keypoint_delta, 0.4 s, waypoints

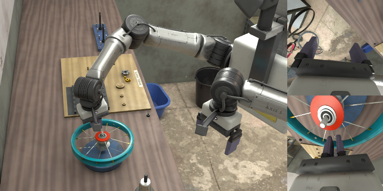R -130 876 1000, 10 98 14, -89 15 -42, 11. L 230 690 748, 0 100 0, -64 0 77, 94. Base. Camera 1830, 3 60 80, 100 -5 0

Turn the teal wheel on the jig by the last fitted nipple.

R502518505485502496505498505 L500500501 B500500500
